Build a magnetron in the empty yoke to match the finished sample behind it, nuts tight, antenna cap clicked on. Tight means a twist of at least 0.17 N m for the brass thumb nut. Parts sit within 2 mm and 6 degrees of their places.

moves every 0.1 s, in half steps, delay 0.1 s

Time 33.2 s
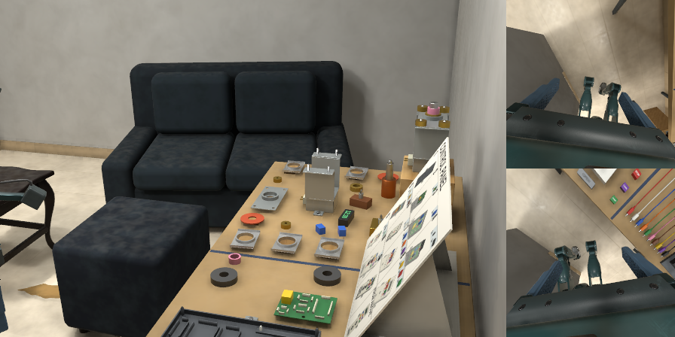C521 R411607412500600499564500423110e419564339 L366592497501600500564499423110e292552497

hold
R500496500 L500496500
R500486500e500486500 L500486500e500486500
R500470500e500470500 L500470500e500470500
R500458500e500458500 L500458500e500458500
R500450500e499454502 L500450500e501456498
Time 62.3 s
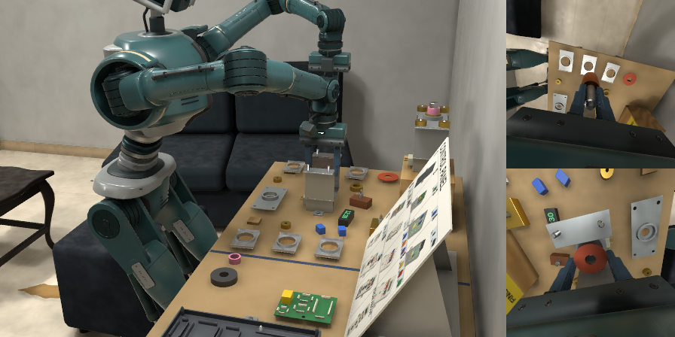C521 R539639596500600500404500527057e495559541 L550602657500600501596500473018e514538721

R500534500
R500520500
hold
R500502500498502499500
hold
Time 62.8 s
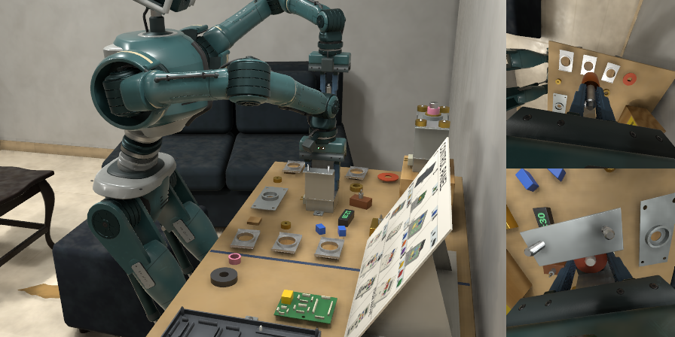C521 R539646596500600500404500527057e496562542 L550602657500600501596500473018e514538721

R500500500500500500500
hold
hold
R500498500500500500513
hold
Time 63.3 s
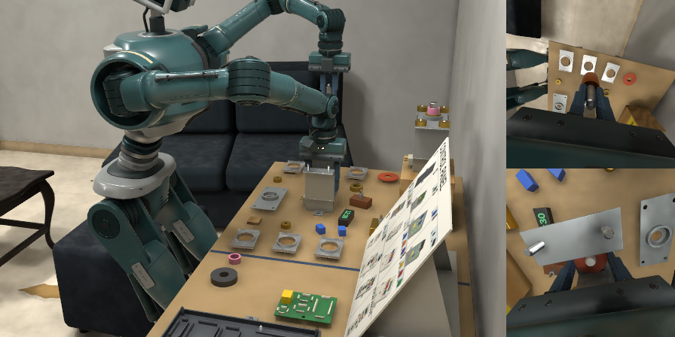C521 R539646596500600500404500527057e496562542 L550602657500600501596500473018e514538721

hold
hold
R500498500
R500480500
R498456499
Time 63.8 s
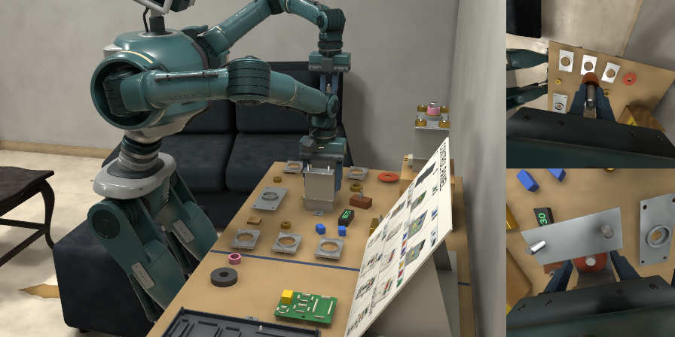C521 R539645596500600500404500527070e496562542 L550602657500600501596500473018e514538721

R498424499
R498400499e485448495 L499498497
R499396497e481444494 L497498484498498499500
R495406490e478452489 L494500467498496499500
R482438463504500501500e468470463 L491500447500494500500
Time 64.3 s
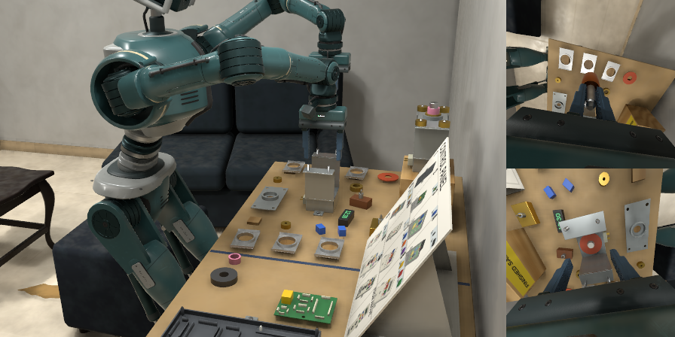C521 R539623596501600500404501527070e493551540 L550602654500600500597500474018e514537721

R470472434506500500503 L490500432500492500500
R461506410507500498500 L488500419500490500500
R454530400507502498504 L486502412500488500500
R451546395509502499500 L485502407500488500500e518486417
R453552397509500499500 L486502405500488500500e512488414
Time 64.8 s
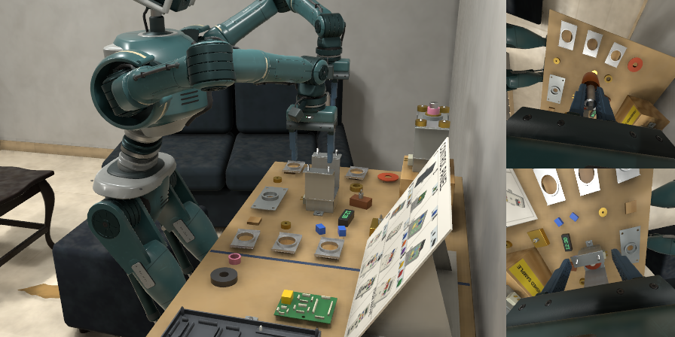C521 R529622573502600507404500528075e475552517 L546602632500600500599500483018e521533701

R453554397507500498500 L485502407500488500500e510492415
R455552402507502498500 L486502412498490499500e508498421
R459554410507502498500 L486504416498490499500e505502424
R461556417506500500503 L487506422500490500500e502506427
R468556429504500499500 L489508429500492500500e498506432
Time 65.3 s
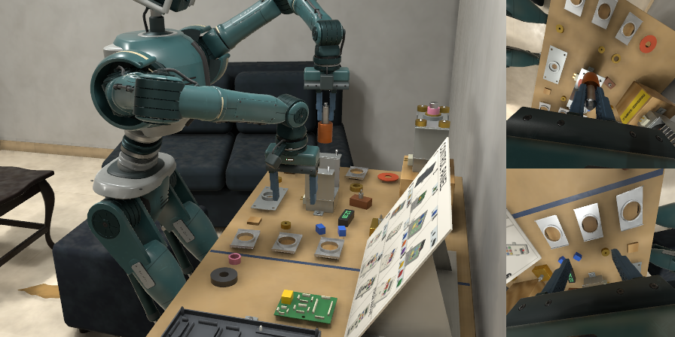C521 R517637548504599514404500528078e454562502 L543604609500600500600500494018e523533679

R472556441504500499500 L490510438498494499500
R482550463503500499500 L493512448498494499500
R491544481 L494518458500494500500
R498524493 L496526478
R499508497 L498536493
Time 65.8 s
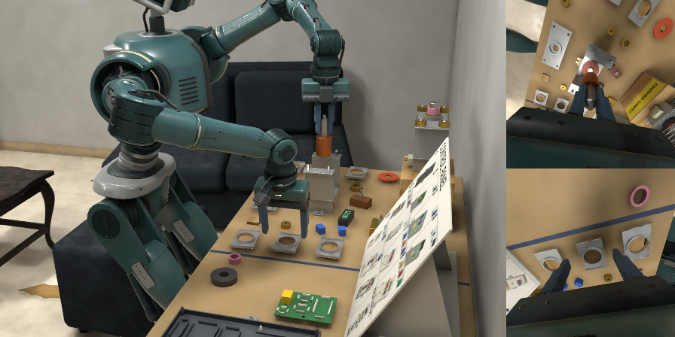C521 R513649539505598517404500529078e447568499 L541608596500600500600500499018e522537667

L498540499
L500538500
L500538500
L499538502
L499534502e502510492
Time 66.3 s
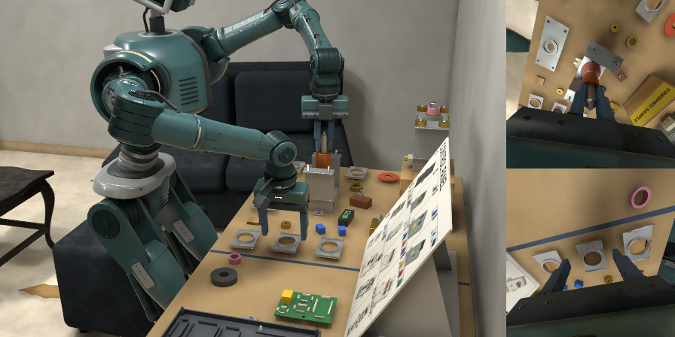C521 R513649539505599516404500529078e447568499 L541619596500600500600500499018e525542665

L500528500
L500516500
hold
hold
hold
hold
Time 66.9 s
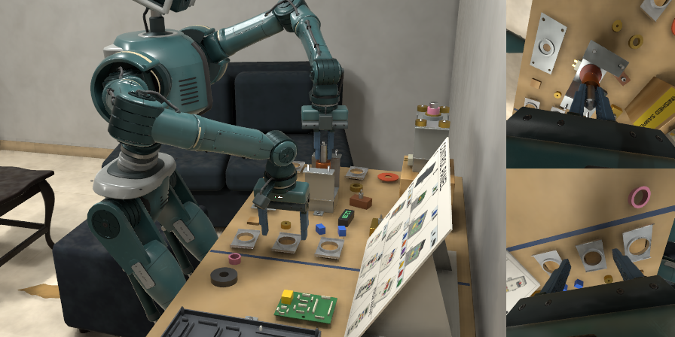C521 R513649539505599516404500529078e447568499 L541624596500600500600500499018e525543665

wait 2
R500502500
R499506502 L499500502
R501510503 L499502504
R501510504 L499504502
R501510503500498500500 L500504500
R499510504 L500504500
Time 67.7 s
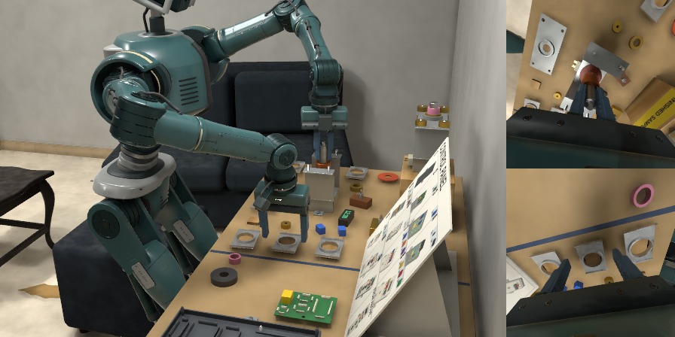C521 R513651540505599516404500528078e448569499 L541624596500600500600500499018e525543665

R499510504
R499510504e506496502 L500502500
R499510502500500500497 L500504500
R501508503 L500504500
R499510502 L498504499
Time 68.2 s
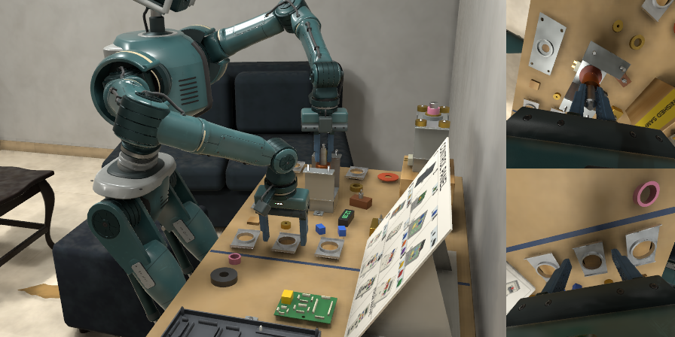C521 R513653540505599516404500528075e450569500 L541626596500600500600500499018e525544665

R500510500500498500500 L498504499
R500510500500498500495 L499504502
R500510500
R500510500 L500502500
R500510500 L500504500
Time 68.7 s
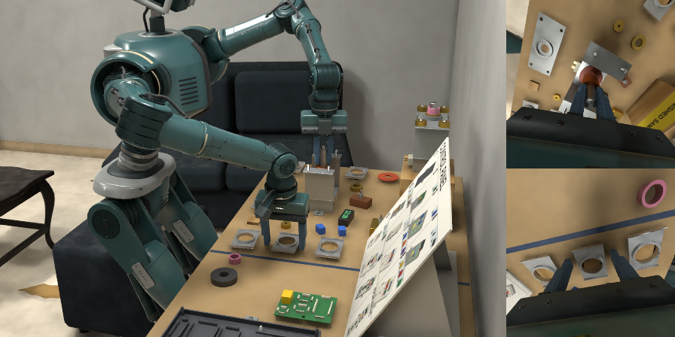C521 R513656540504599517404500527070e450570500 L541627596500600500600500499018e526544665

R500508500500500500460 L500504500
R500504500500500500460 L500504500
R500500500500500500460 L500504500
R500498500500500500460 L500504500
R500498500500500500490 L500502500
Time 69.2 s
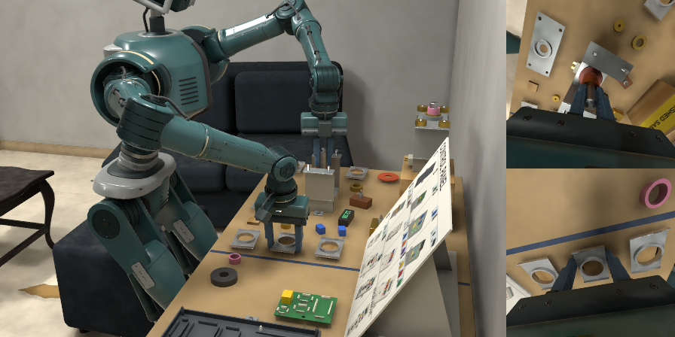C521 R513657540504599517404500527053e451570500 L541628597500600500600500499018e526545664

R500500500500500500490 L498502499
R500500500500500500490 L498502499
hold
L500500500
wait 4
L500502500500500500511
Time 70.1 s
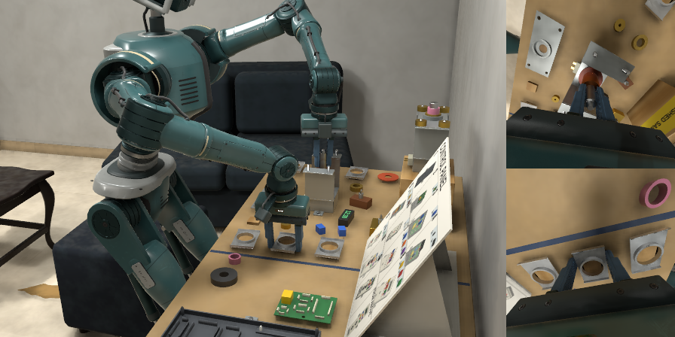C521 R513657540504599517404500527053e451570500 L541629597500600500600500499018e526545664

hold
hold
hold
L500488500
L500468500
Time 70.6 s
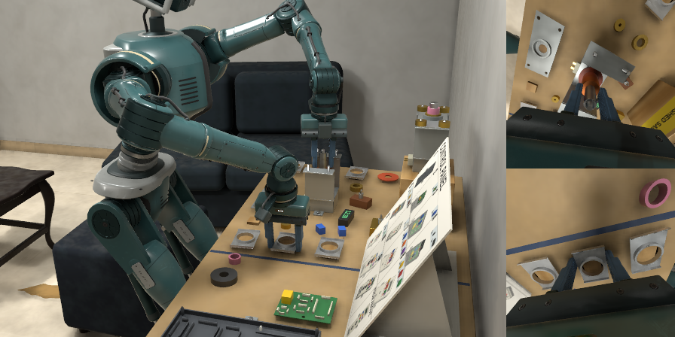C521 R513657540504599517404500527053e451570500 L541628597500600500600500499029e526545664

L500448500
L500434500
L501438509500504500503
L500454527500508500500e492470531
L497474556500518500511e497474556
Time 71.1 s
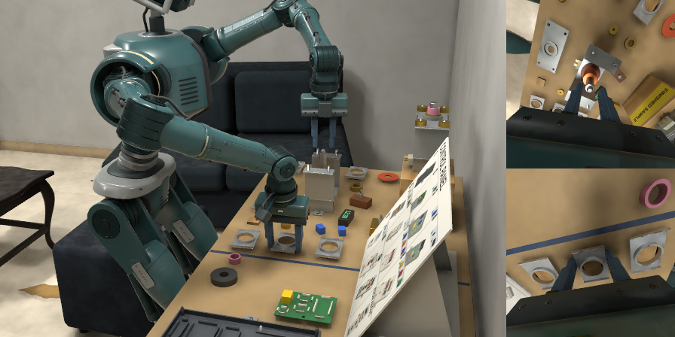C521 R513657540504599517404500527053e451570500 L541614599500600500600500496032e524538669

L496482587500530500500e501480584
L497488608500538500509e500488607
L496490620500542500500e494494620
L494494626500542500509e486502624
L495496628502544501500e478510625
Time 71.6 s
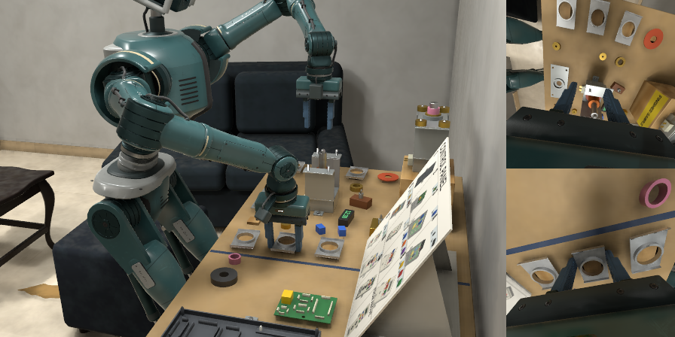C521 R513657540504598517404500527053e451570500 L539611627501600499593499463058e522535698

L495498628502544501510e470520623
L496498627501544503500e460526622
L495498622501542503508e453532615
L496498614502538501500
L498498594502532501503
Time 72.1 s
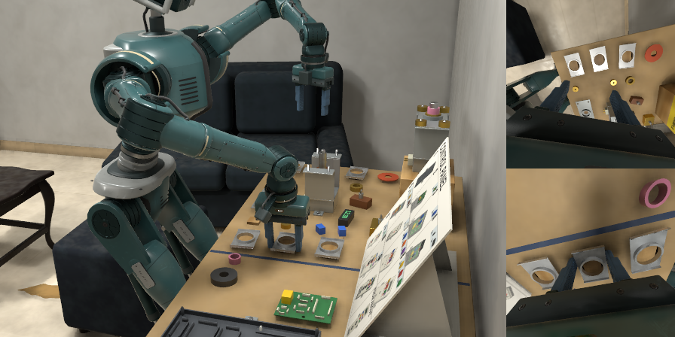C521 R513657541504599517404500527053e451570500 L538610660500600499572499430075e512543729

L498500566502524501500
L499500537502512501500
L502500515502504501500
hold
hold
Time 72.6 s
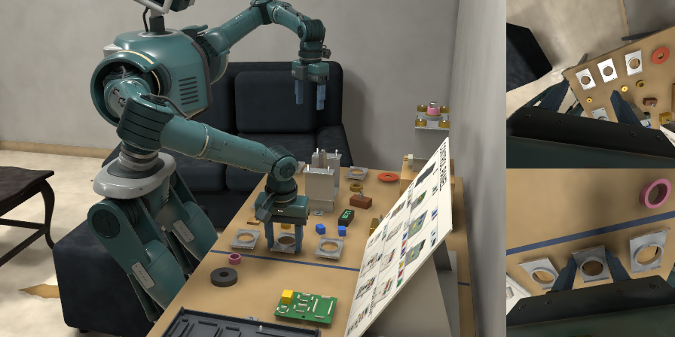C521 R513657540504599517404500527053e451570500 L538610669500600500563500423078e506547737

L500500500
hold
L505500497499502497500
L511504493495506494500
L521506486493512489500
L529508480488516486500e503518505
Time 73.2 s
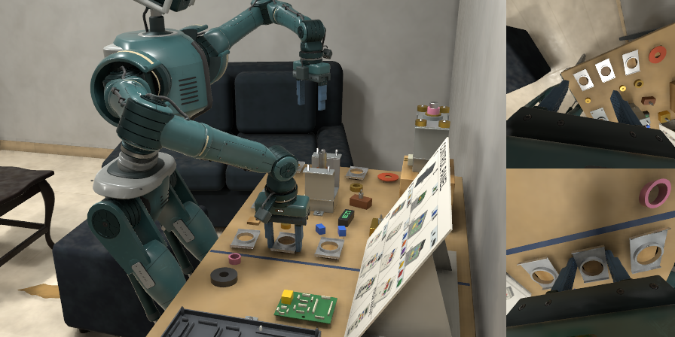C521 R513657540504599517404500527053e451570500 L540611668504600497560495420078e507548737

L537510476485520481500e503520505
L544510472484524476500e505524506
L551506466484528472500e505522506
L557504459482534465500e505528506
L562498457482540459500e501528509
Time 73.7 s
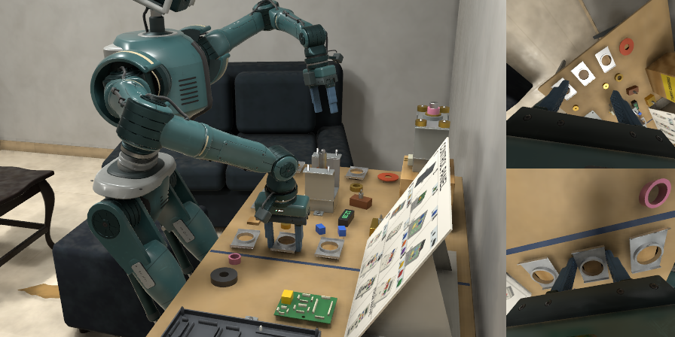C521 R513657540504599517404500527053e451570500 L551613661521596482539475412078e508553738

L563492453481544452500e502532507
L564482451483546447500e498530512
L562472450485550441500e500534508
L555460450487552433500e497536510
L547450450492556424500e494534513
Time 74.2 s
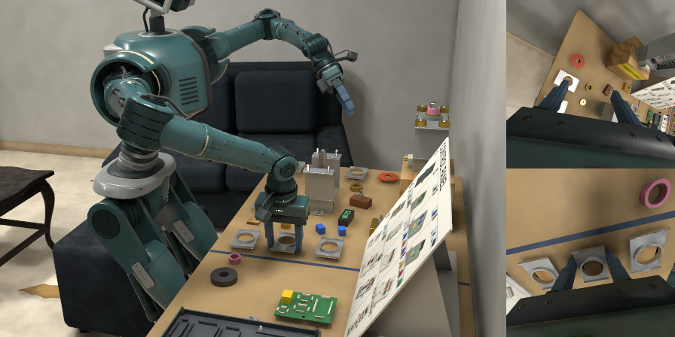C521 R513657540504599517404500527053e451570500 L569607647551571451476457413078e508562741

L531438447497558417500e492528512
L515428446498558411500e493528510
L492420445502558406500e493528510
L471420447507558406500e493520510
L447426448509558404500
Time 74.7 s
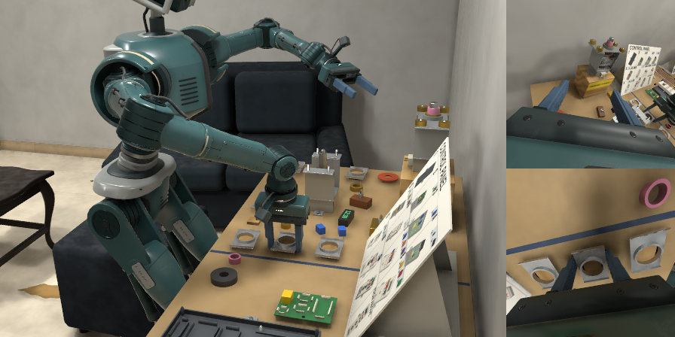C521 R513657540504599517404500527053e451570500 L571589633556526421418507444078e507569743

L428432450510558401500
L407444454511560399500
L392460462513560399500
L385480472514560402500e499512504
L380500481513560404500
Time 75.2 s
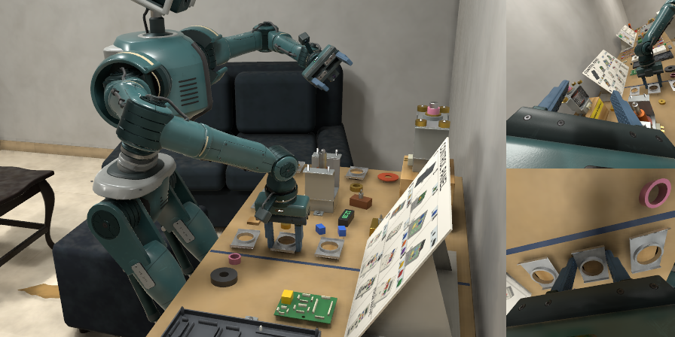C521 R513657540504599517404500527053e451570500 L546576621516501401444583492078e506572744

L384524495515558406500
L391544506517558407500e501508503
L402560518520560410500e502508501
Re500504500 L417574531523558415500e501510498
Re502502501 L435582540523556419500e500508500
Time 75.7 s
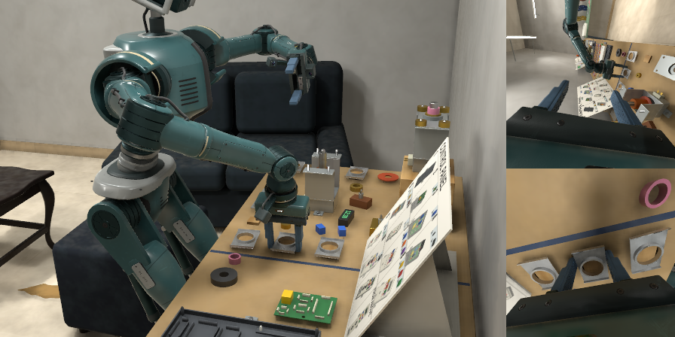C521 R513657540504599517404500527053e451571500 L518588624472525408529594517078e506575744

Re502498501 L453586548524554424500e500506500
Re502498501 L472586556527552429500e501506498
L489586562529550434500e500506500
L503578564529546440500e500506500
L515568566530542444500e501506498
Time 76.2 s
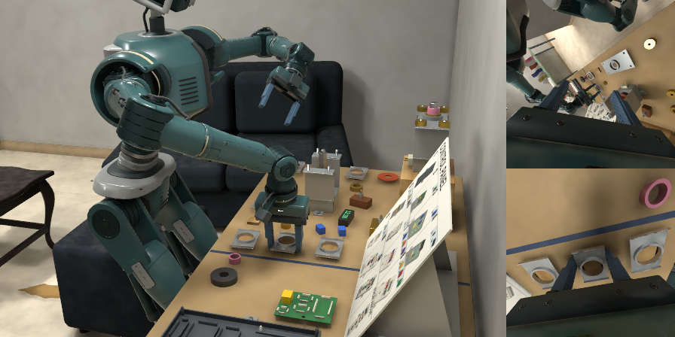C521 R513657540504599517404500527053e451570500 L512609637464564432582557509078e505576744

L524558564531538449500e500506500
L530548560529534455500e503502497
L533540556528530463500e502500501
L533530554527526467500e500506500
L531522548524522470500
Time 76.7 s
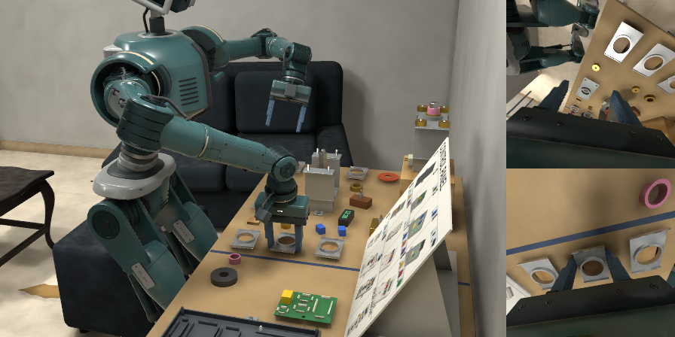C521 R513657540504599517404500527053e451570500 L519623654482592466598515488078e505578744

L529518541520518475500
L527512536519514481500
L520506529515510486500
L515504519512506489500
L509502511507504492500
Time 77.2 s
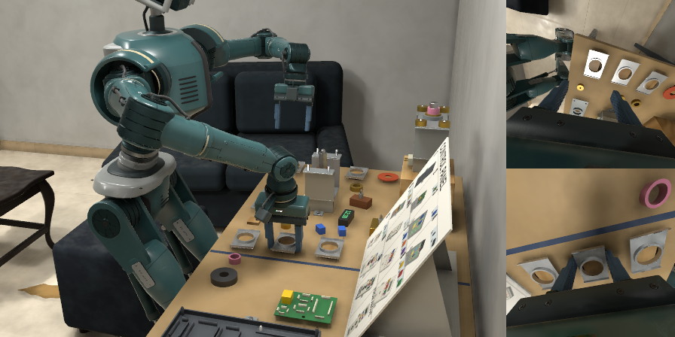C521 R513657540504599517404500527053e451570500 L525626663494598481597502478078e505577745

L503500505503502497500
L501500503
L500500500
hold
hold
hold
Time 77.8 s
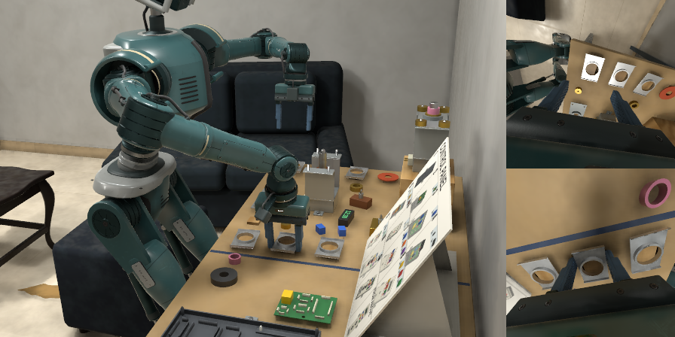C521 R513657540504599517404500527053e451570500 L526626664496598483597500476078e505577745

R500480500 L499522502
R499456502 L499548504
R503428509 L498570506500502500500
R510408522 L501580504
R522400545 L501572503
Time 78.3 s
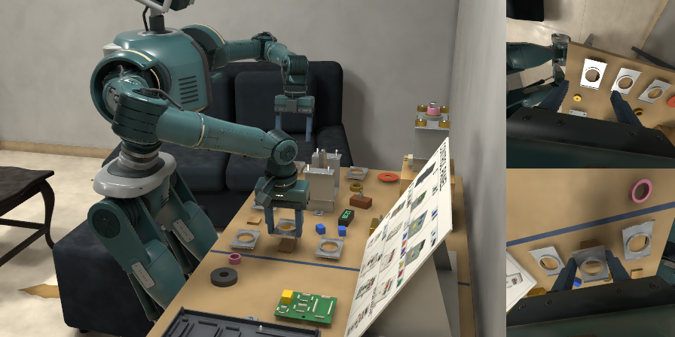C521 R514643542505599516404500527053e449565500 L526640665496599483597500476078e504581745

R532404566e540456521 L499554502
R537414581e557454531 L499528502
R541426588e567456540 L500508500
R546436594e573460548
R549444597503500499500e573464554
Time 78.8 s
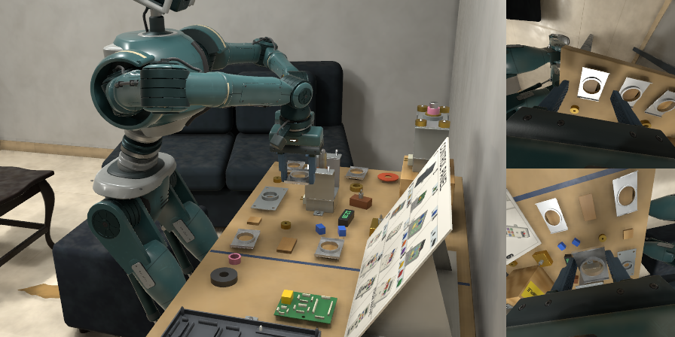C521 R524621563504599516404500527053e464554509 L526647665496599483597500476078e504584745

R547450597e569468559
R544458593e564472562
R540474586
R538490579 L500500500
R530514560
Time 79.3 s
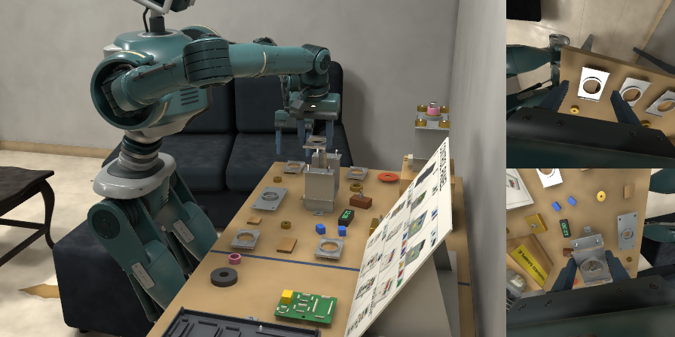C521 R535612587504599516404500527053e481548525 L526647665496599483597500476078e504584745

R519536540
R509548518
R503552505
R500546500
R500538500
